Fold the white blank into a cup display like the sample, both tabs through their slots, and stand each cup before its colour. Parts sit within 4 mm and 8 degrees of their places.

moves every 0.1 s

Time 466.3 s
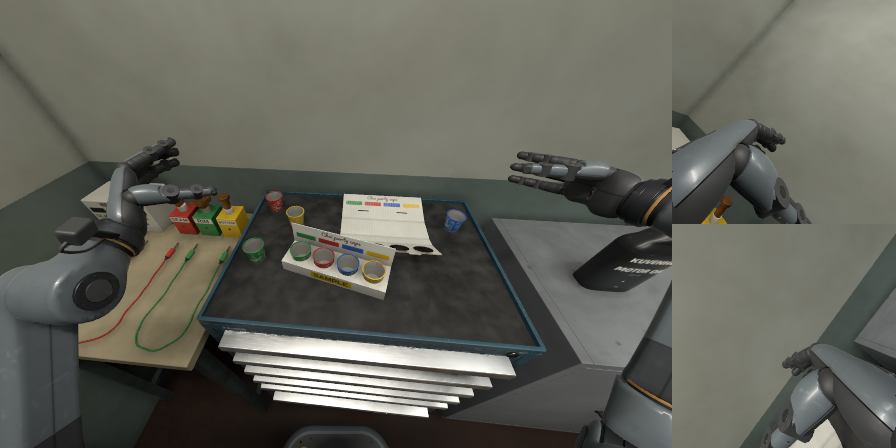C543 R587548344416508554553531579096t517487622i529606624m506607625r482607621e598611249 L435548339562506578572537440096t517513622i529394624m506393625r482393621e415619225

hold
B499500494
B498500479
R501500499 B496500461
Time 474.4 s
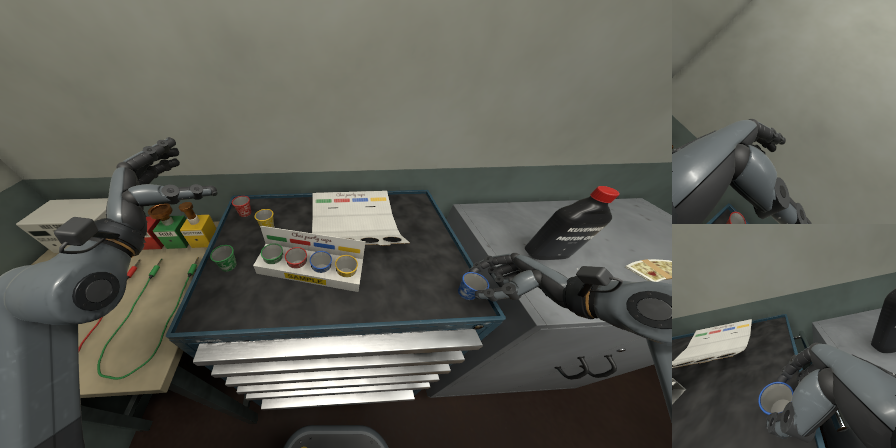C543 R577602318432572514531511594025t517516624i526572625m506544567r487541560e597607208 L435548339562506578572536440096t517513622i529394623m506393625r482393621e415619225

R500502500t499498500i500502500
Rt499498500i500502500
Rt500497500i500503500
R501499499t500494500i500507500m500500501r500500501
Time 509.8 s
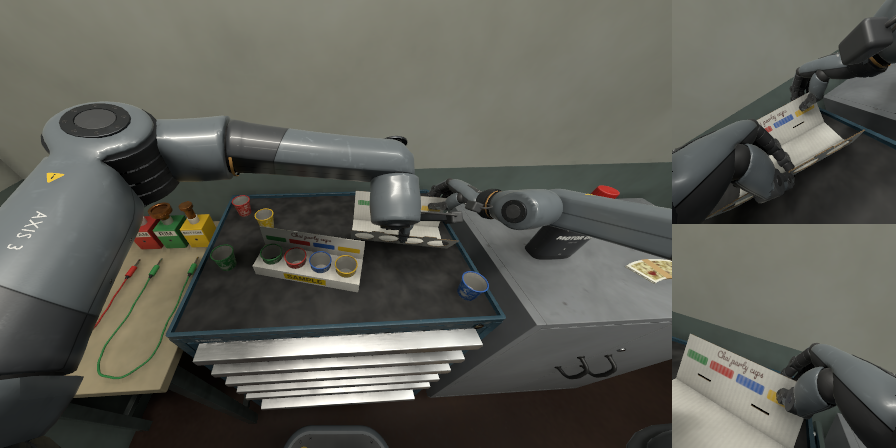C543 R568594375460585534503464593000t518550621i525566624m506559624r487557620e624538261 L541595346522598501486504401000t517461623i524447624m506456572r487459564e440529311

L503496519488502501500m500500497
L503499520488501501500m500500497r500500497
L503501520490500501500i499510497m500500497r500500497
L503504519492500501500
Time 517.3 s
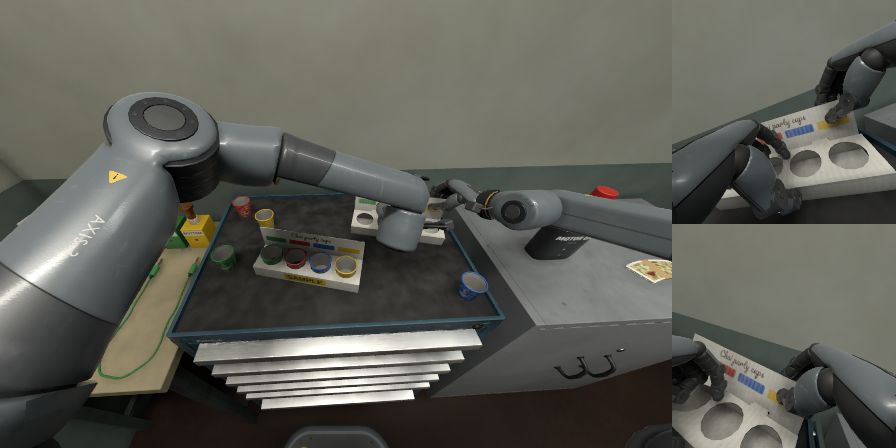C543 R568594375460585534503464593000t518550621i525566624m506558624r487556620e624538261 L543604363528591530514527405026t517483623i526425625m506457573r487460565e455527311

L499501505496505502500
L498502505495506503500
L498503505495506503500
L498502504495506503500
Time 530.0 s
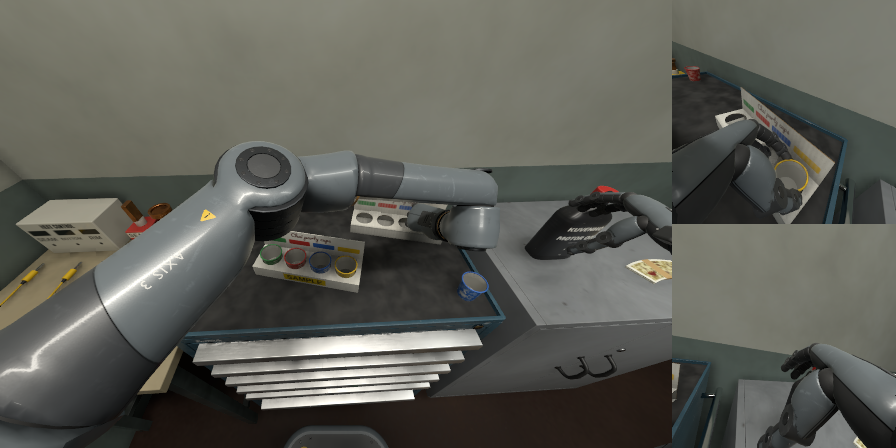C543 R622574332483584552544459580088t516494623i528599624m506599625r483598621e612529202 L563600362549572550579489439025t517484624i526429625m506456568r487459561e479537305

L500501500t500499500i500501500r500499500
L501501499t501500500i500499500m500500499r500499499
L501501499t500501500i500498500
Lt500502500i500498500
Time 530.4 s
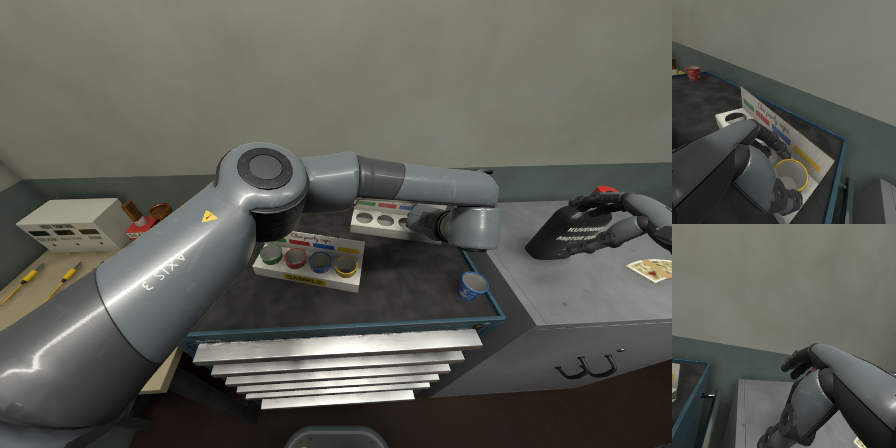C543 R622574332483584552544459580088t516494623i528599624m506599625r483598621e612529202 L564601362549572550579489439027t517485624i526427625m506456568r487458560e479537305

L499500500t500503500i500498500
Lt500505500i501494500m500500501r500500501
L497499498t500510500i501488500m500500504r500501504
L495498495t500514500i501484500m500500505r500501505
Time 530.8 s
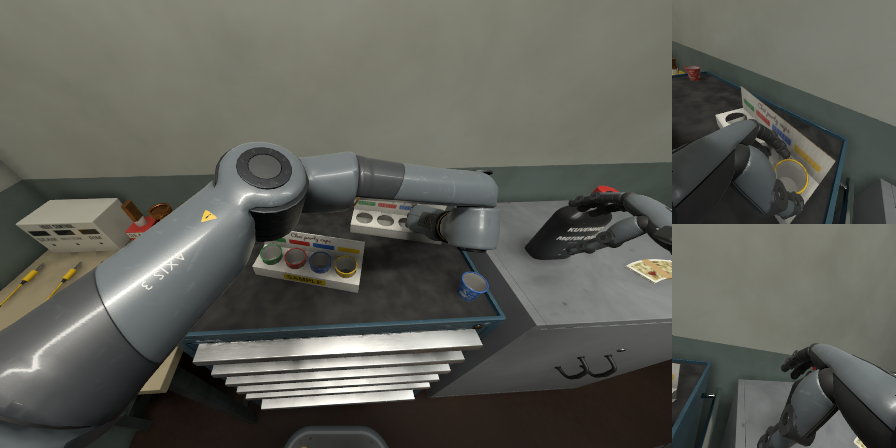C543 R622574332483584552544459580088t516494623i528599624m506599625r483598621e612529202 L563600362549572550579489439035t517490624i526421625m506456569r487458561e479537305

L491493491t500516500i502483500m500500505r500501505
L489488488t500512500i501487500m500500504
L490483482500501500500t500505499
L492480476500503501500r500500501
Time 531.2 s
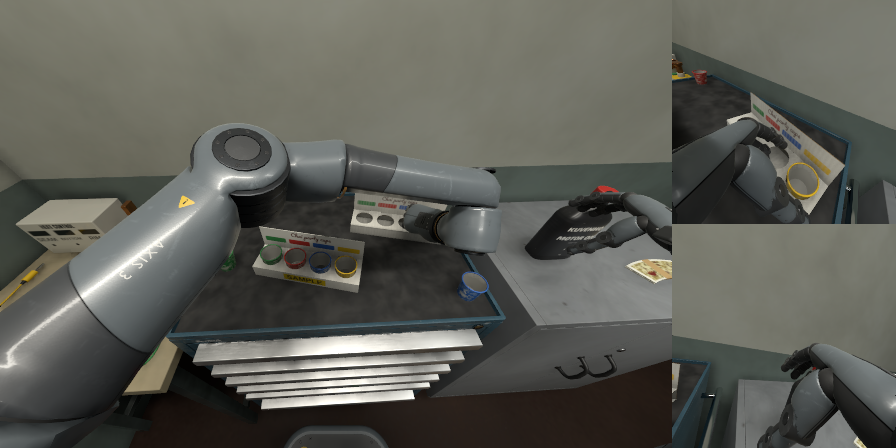C543 R622574332483584552544459580088t516494623i528599624m506599625r483598621e612529202 L559596356549572550578489439060t517506624i528403625m506456574r487459566e474532306

L496480467500508501500
L500483460500513500500
L504487458500516500500
L506491459499517500500
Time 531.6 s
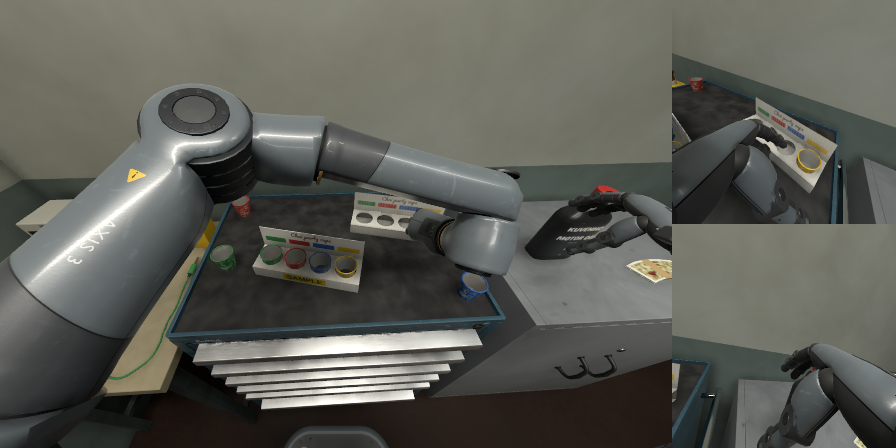C543 R622574332483584552544459580088t516494623i528599624m506599625r483598621e612529202 L559588340557572541567490426060t517506623i528402625m506456575r487459566e467523307

L508494460499517500500
L510497461500517500500
L512500462500516500500
L512503465500514500500
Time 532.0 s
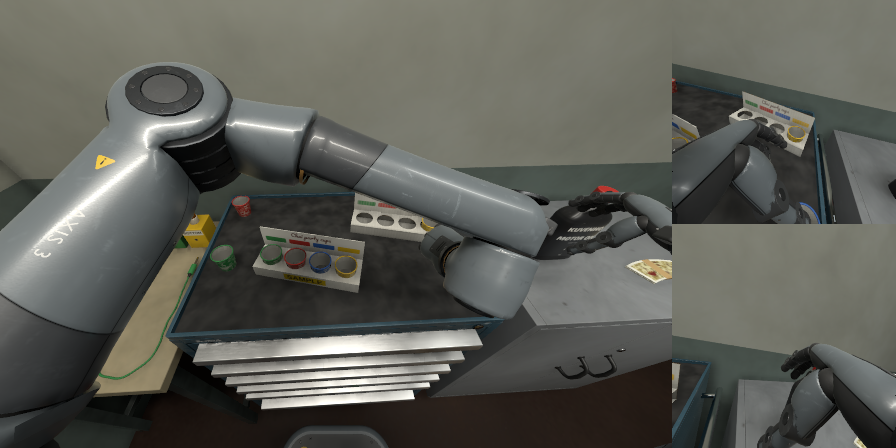C543 R622574332483584552544459580088t516494623i528599624m506599625r483598621e612529202 L563587322565572526546490412060t517506623i528402625m506456575r487459566e465520306

L511506475500509500500
L508508486499505500500
L504506494499502500500
L501502499
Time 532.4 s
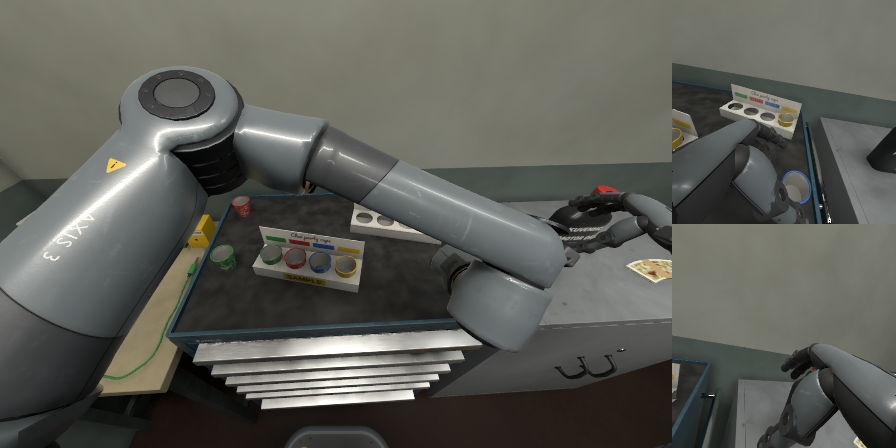C543 R622574332483584552545459580088t516494623i528599624m506599625r483598621e612529202 L567590315567572519538489408060t517506623i528402625m506456575r487459566e467521306

hold
hold
L505512501t500496501i500502500
L511524503t500490501i499508500
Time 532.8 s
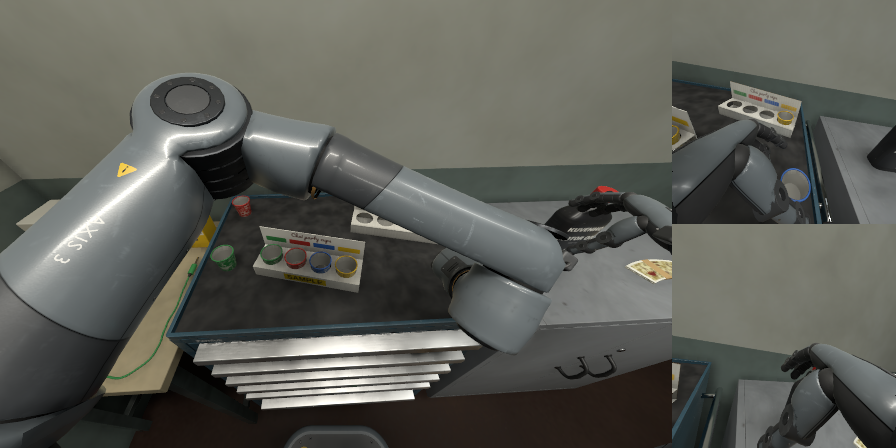C543 R622574332483584552544459580088t516494623i528599624m506599625r483598621e613529202 L569593315567572519538489408058t517504624i528404625m506456575r487459566e469522306

L512526504t500487500i499511500
L509521503i499510500
L505514501t500491500i499510500
L502508500t500489500i499510500
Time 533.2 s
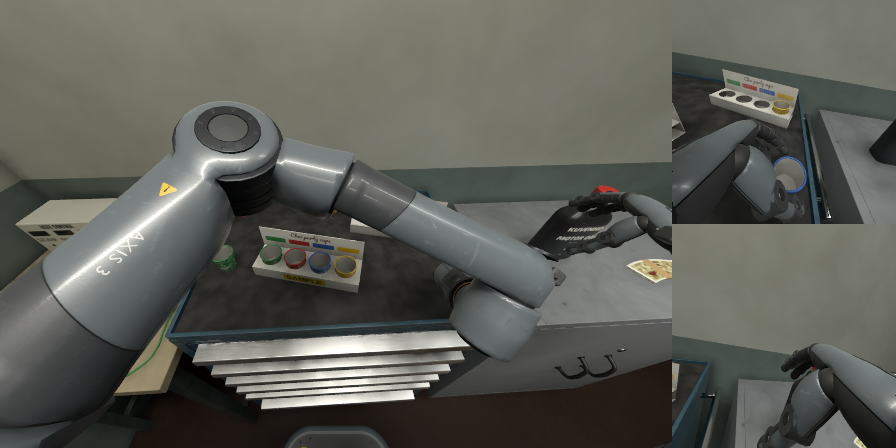C543 R622574332483584552545459580088t516494623i528599624m506599625r483598621e612529202 L572601316567572519538489408038t517491624i527417625m506456575r487459566e474527305

Lt500489500i499510500
Lt500502500i500500499
Lt501499499i500504499m500500499r500500499
Lt501498499i500505499m500500497r500500497
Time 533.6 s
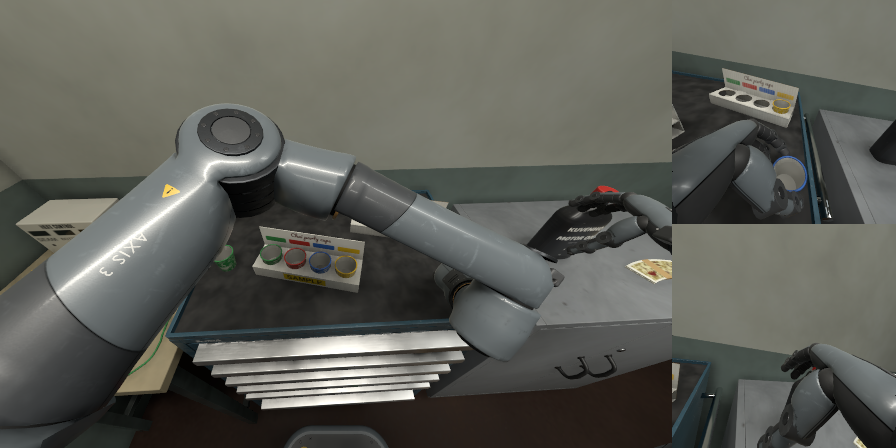C543 R622574332483584552545459580088t516494623i528599624m506599625r483598621e612529202 L572602316567572519538489408030t517486624i526423625m506456574r487459566e474528305

hold
Lt500495500i500505500m500500497r500500497
L500498501i500505500m500500497r500500497
L499491503t500495500m500500497
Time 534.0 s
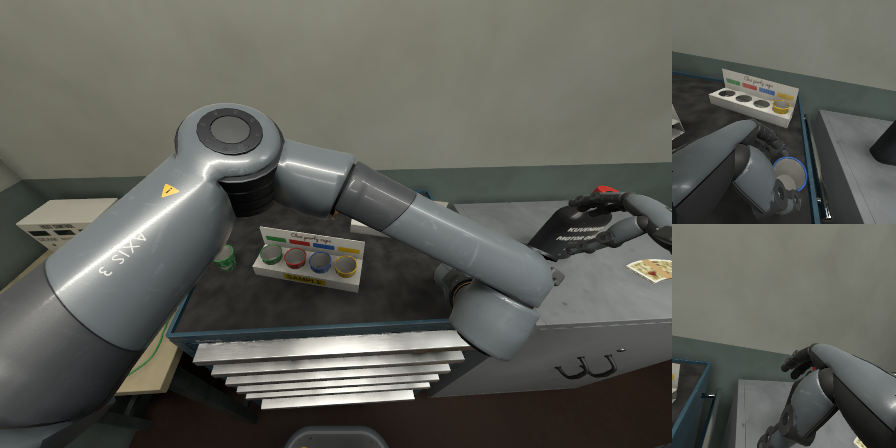C543 R622574332483584552544459580088t516494623i528599624m506599625r483598621e612529202 L572601316567572519538489408028t517485623i526425625m506456570r487459562e474528305

L496483507t500495500i499506500m500500497r500499497
L490476517500496500500t501494499i500506499m500500497
L484474527500491500500
L480476534500487500500
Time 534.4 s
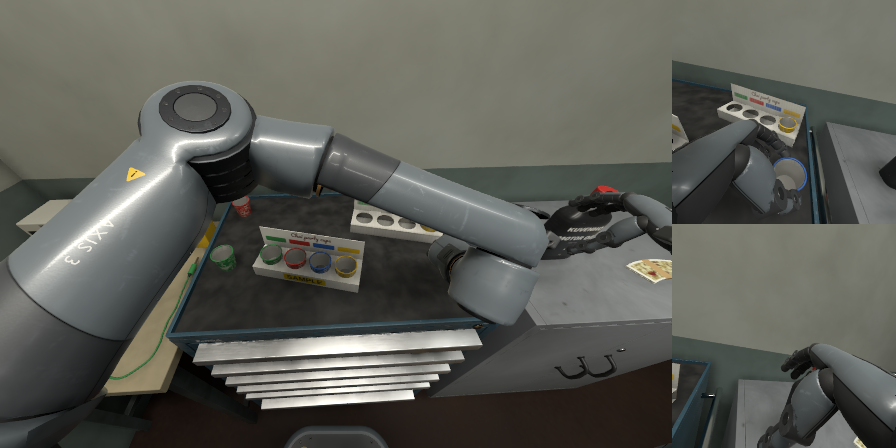C543 R622574332483584552544459580088t516494623i528599624m506599625r483598621e612529202 L567591325565572525546489412026t517484623i526426625m506456567r487458560e469523306

L479480538500484500500
L479484541500483500500
R500500500 L478488543500482500500
L478493543500483500500
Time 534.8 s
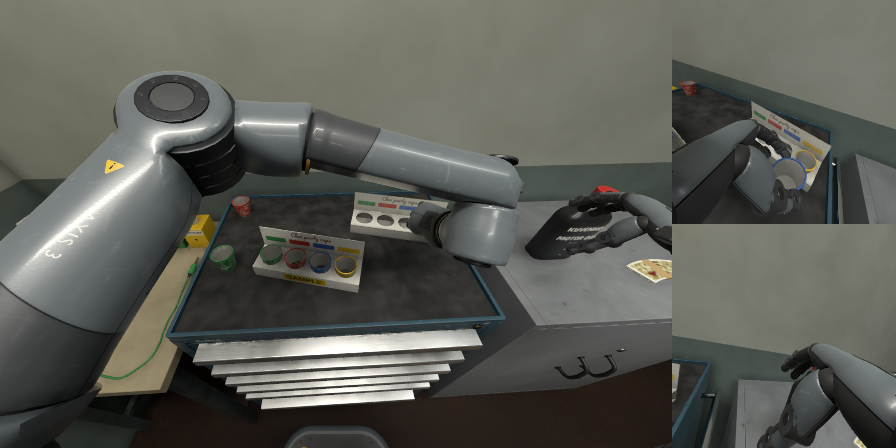C543 R622574332483584552545459580088t516494623i528599624m506599625r483598621e612529202 L557585344556572540567489427026t517483623i526426625m506456567r487458560e465522307

L478497543500484500500
L480503541501487500500
L484508536501491500500
L491512525500495500500
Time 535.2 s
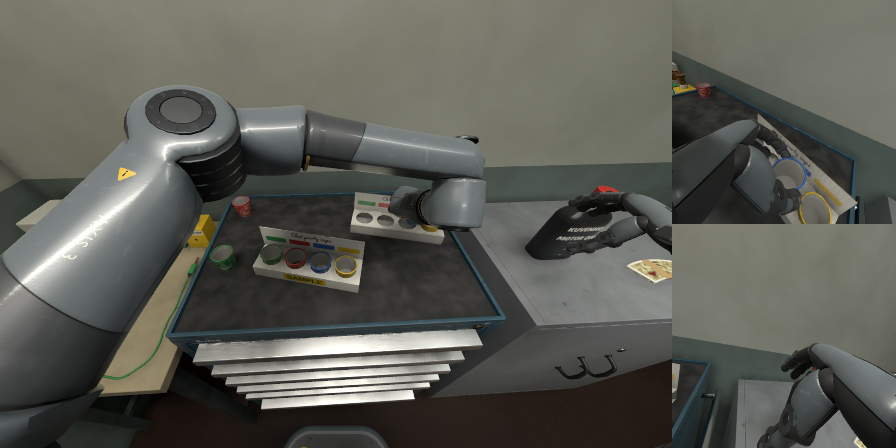C543 R622574332483584552544459580088t516494623i528599624m506599625r483598621e612529202 L549586361549572550579489439025t517483623i526426625m506456567r487458560e464525308

L496513515
L499509506
hold
hold
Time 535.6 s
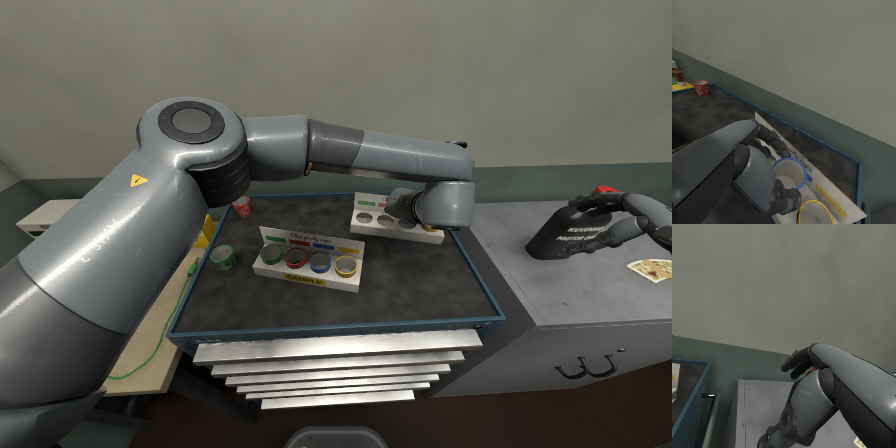C543 R622574332483584552545459580088t516494623i528599624m506599625r483598621e612529202 L549590363549572550579489440025t517483623i526426625m506456567r487458560e464527309

hold
L501501503
L502505506
L501510504
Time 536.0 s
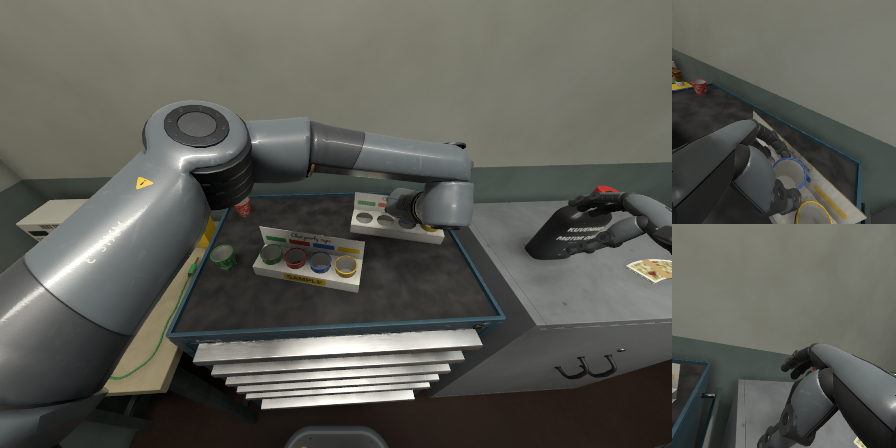C543 R622574332483584552544459580088t516494623i528599624m506599625r483598621e612529202 L549591365548572550579489440025t517483623i526427625m506456567r487458560e465528309

L500514502
L500517500
L500518500
L500515500
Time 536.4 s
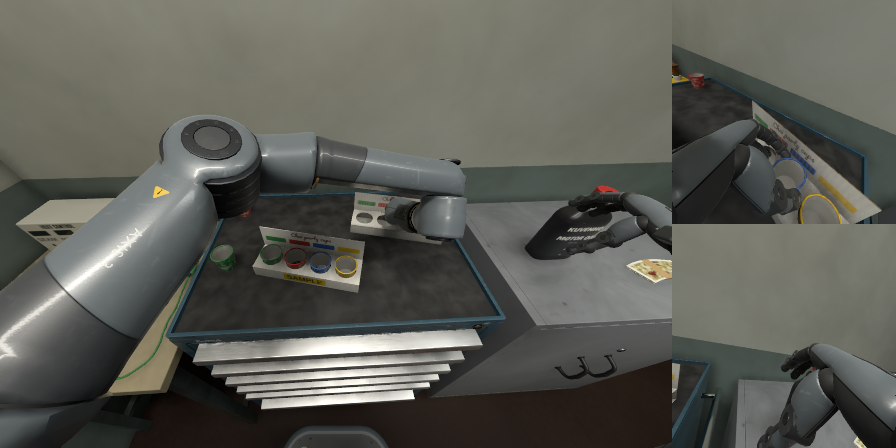C543 R622574332483584552544459580088t516494623i528599624m506599625r483598621e612529202 L550598365548572550579489440025t517483623i526427625m506456567r487458560e466532309

L500511500
L500506500
hold
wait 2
L499502499t500498500i500503500
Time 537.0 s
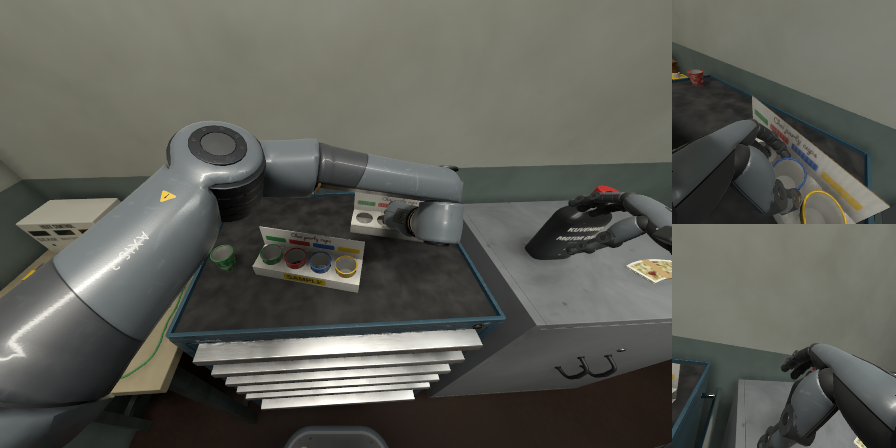C543 R622574332483584552544459580088t516494623i528599624m506599625r483598621e612529202 L550601365549572550579489440025t517483623i526427625m506456567r487458560e467533309

L499503500t500501500i500500501
Li500499500
Lt500502500i500498500
L500500499t500502500i500497499
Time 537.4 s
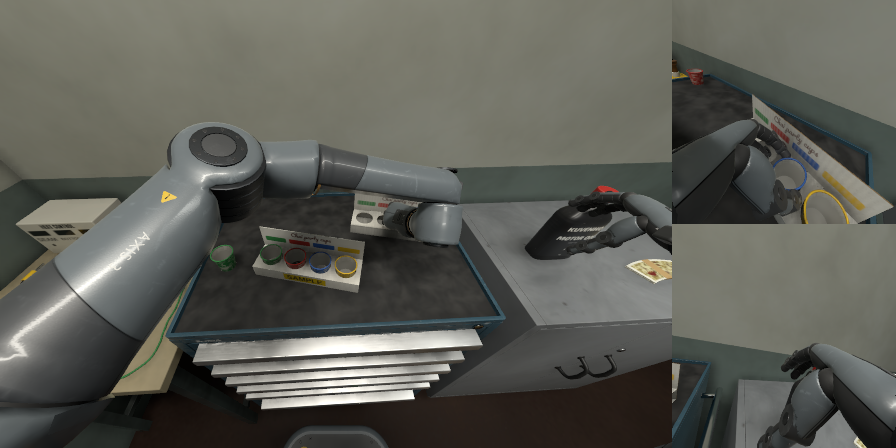C543 R622574332483584552544459580088t516494623i528599624m506599625r483598621e612529202 L549601365549572550579489440027t517484623i526425625m506456567r487458560e467534309

L499500498t500503500i500497500
L496498496t500505500i500495500m500500503r500501503
L494496495t500503500m500500505r500501505
L495497496i500497500m500500506r500501505
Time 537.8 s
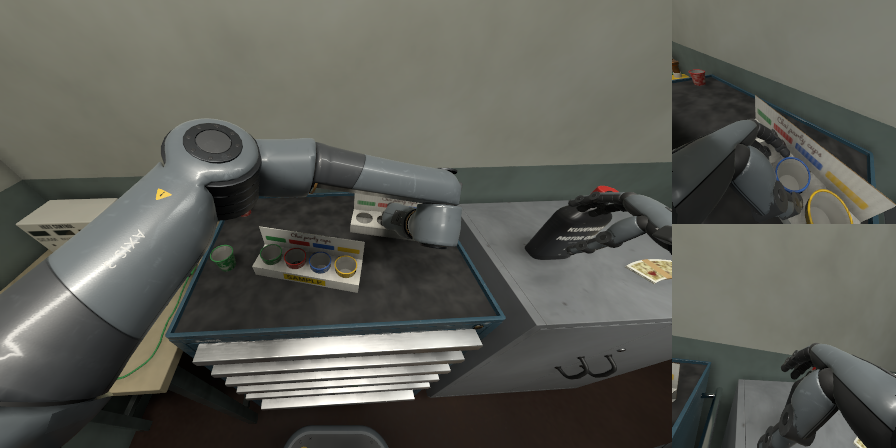C543 R622574332483584552544459580088t516494623i528599624m506599625r483598621e612529202 L548601364549572550579489439034t516488623i527420625m506456569r487459562e465532310

L498499498i500498500m500500505r500500504
Lt500501501
Lm500500502
L498499500t500502500i500498500
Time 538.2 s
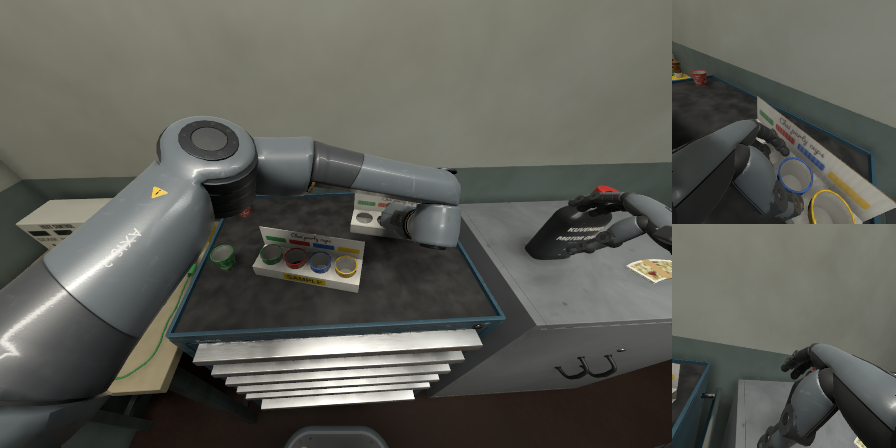C543 R622574332483584552544459580088t516494623i528599624m506599625r483598621e612529202 L548600363549572550579489440035t516489624i527419625m506456574r487459566e465532310

L489494498t501507500i501492500
L478488496t500513500i501487500
L464486498t500515500i501486500
L453487501t500510500
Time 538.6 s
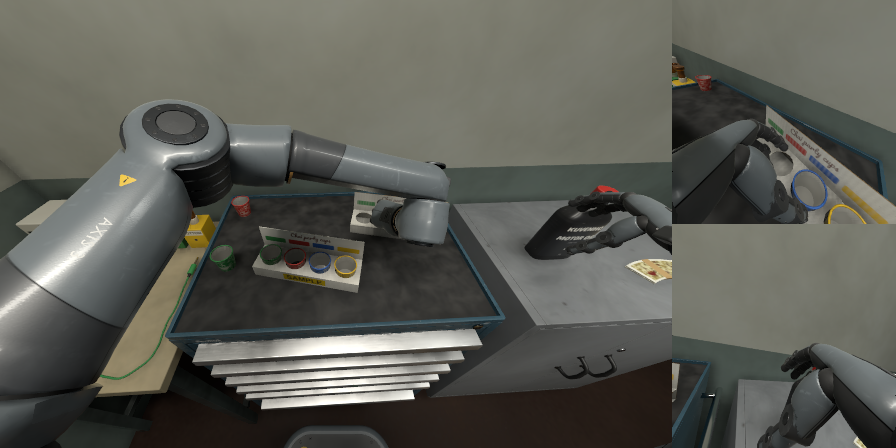C543 R621574332483584552545459580088t516494623i528599624m506599625r483598621e612529202 L539596362549572550579489439053t516501624i528406625m506456575r487459566e456527310

L447489504
L446491506
L446493506500500501500
L447494506
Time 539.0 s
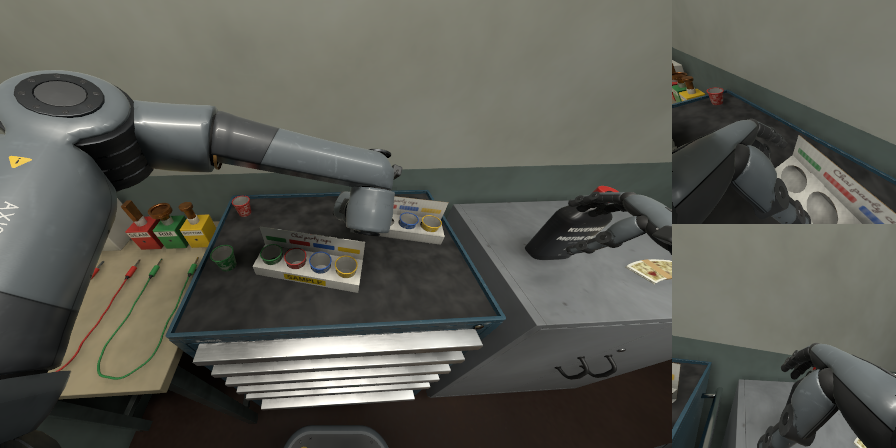C543 R622574332483584552544459580088t516494623i528599624m506599625r483598621e612529202 L516592364549572550579489439060t517505624i528402625m506456575r487459566e435521308

L447494507
L446494508
L445496508
L446496508
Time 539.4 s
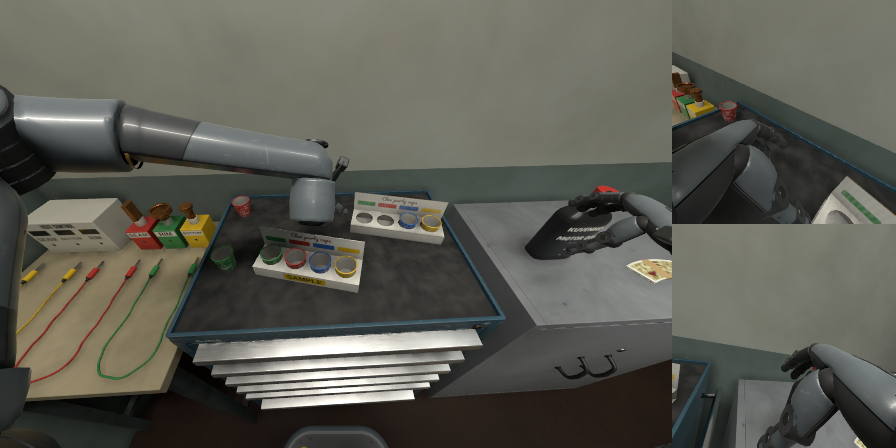C543 R622574332483584552544459580088t516494623i528599624m506599625r483598621e612529202 L492590368548572550579489439060t517505624i528402625m506456575r487459566e414519300

L446496509
L446497509
L447498509
L446498509e471501470
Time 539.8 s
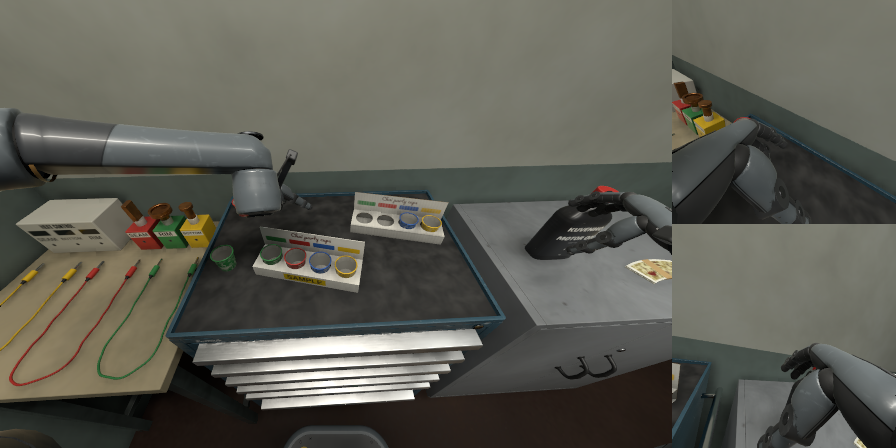C543 R622574332483584552544459580088t516494623i528599624m506599625r483598621e612529202 L469588372548572550579490439060t517505624i528402625m506456575r487459566e398520287

L446498509
L446498510
L446500510
L447501510
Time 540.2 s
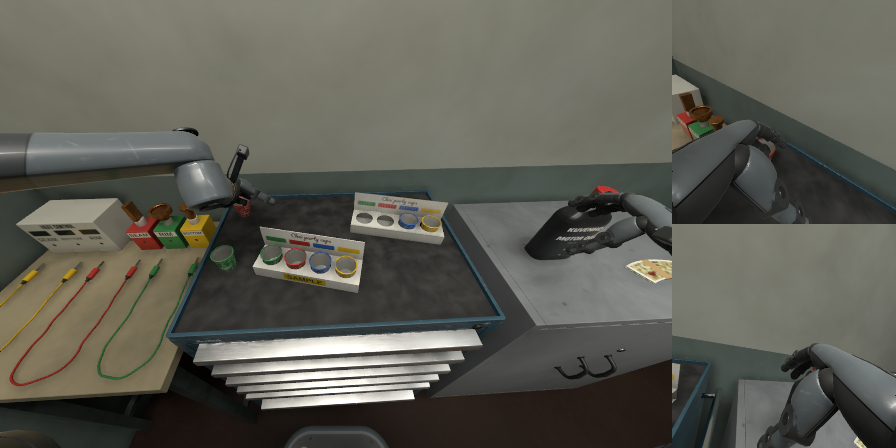C543 R622574332483584552544459580088t516494623i528599624m506599625r483598621e612529202 L445588376548572550579490439060t517505624i528402625m506456575r487459566e387522274

L450502510
L455503510
L466505509
L478505507
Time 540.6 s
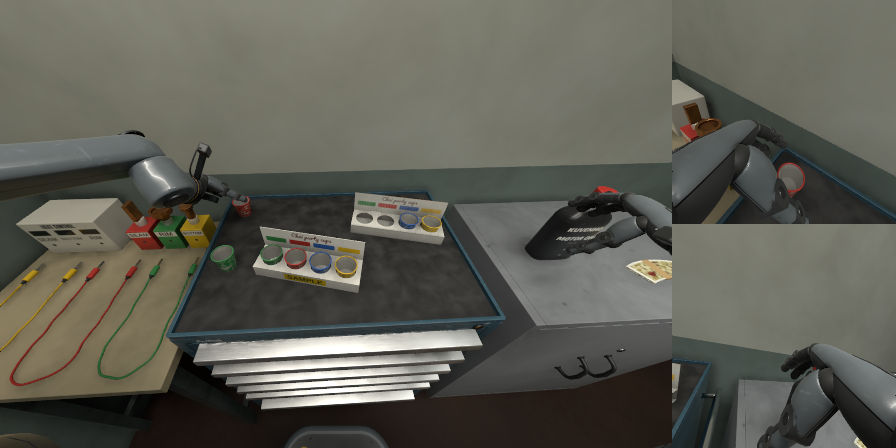C543 R622574332483584552544459580088t516494623i528599624m506599625r483598621e613529202 L426590380548572550579490439060t517505624i528402625m506456575r487459566e383525268

L490503503
L498501501
hold
hold
